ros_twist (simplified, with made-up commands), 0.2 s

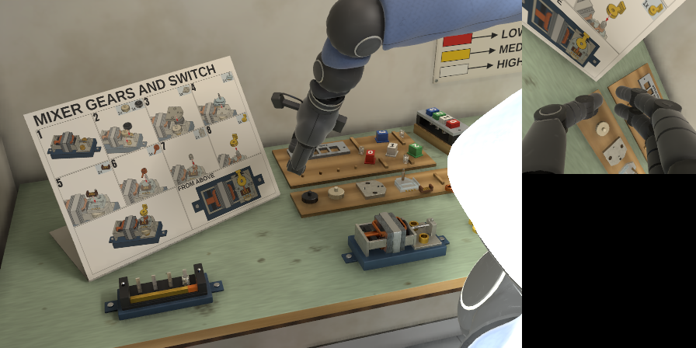R 454 -664 106, 36 -40 -84, -6 -91 40, 18, tips 0 -21 177, 15 20 178, -15 20 178. Base. Camera 184 333 662, 29 -82 -50, -95 -30 -5

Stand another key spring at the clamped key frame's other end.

twist: {linear: {x: -0.094, y: -0.253, z: -0.003}, angular: {x: -0.17, y: -0.13, z: -0.30}}
gripper: {position: 0.018}
thumb: {thumb_x: 0.000, thumb_y: 0.000, thumb_z: 0.000}
index: {index_x: 0.000, index_y: 0.000, index_z: 0.000}
middle: {middle_x: 0.000, middle_y: 0.000, middle_z: 0.000}
cmd_vel: {linear: {x: 0.000, y: 0.000}, angular: {z: 0.00}}
